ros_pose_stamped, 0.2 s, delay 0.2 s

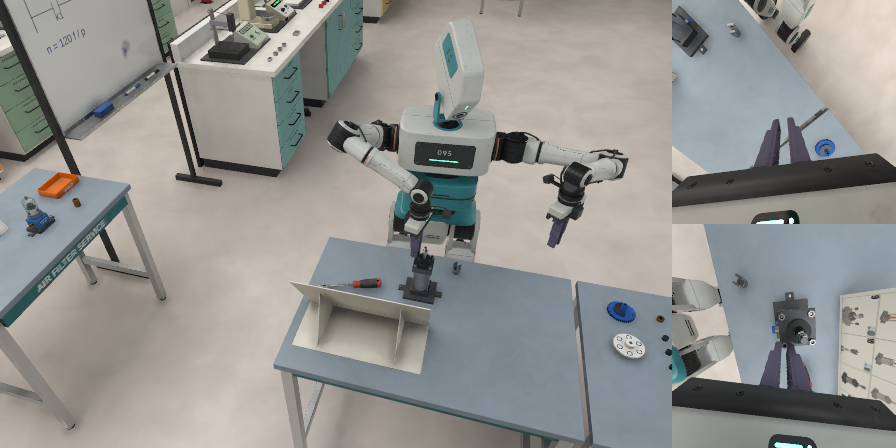R 400 -61 163, 0 0 -100, 94 -33 0, 10. L 374 370 258, 1 0 -100, -78 63 -1, 14. Base. Camera 1636 -54 1348, -74 -17 -65, -20 98 -3
right_pose: {position: {x: 0.4003, y: -0.0607, z: 0.1633}, orientation: {x: 0.815, y: 0.579, z: 0.001, w: 0.000}}
right_gripper: {position: 0.0100}
left_pose: {position: {x: 0.3740, y: 0.3700, z: 0.2578}, orientation: {x: -0.433, y: 0.902, z: -0.001, w: 0.004}}
left_gripper: {position: 0.0142}
base: {forward: 0.0000, left: 0.0000, turn_left: 0.000}

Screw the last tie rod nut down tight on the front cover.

right_pose: {position: {x: 0.3951, y: -0.0549, z: 0.1632}, orientation: {x: 0.990, y: 0.140, z: 0.000, w: 0.001}}
right_gripper: {position: 0.0000}
left_pose: {position: {x: 0.3739, y: 0.3703, z: 0.2571}, orientation: {x: -0.433, y: 0.901, z: -0.001, w: 0.004}}
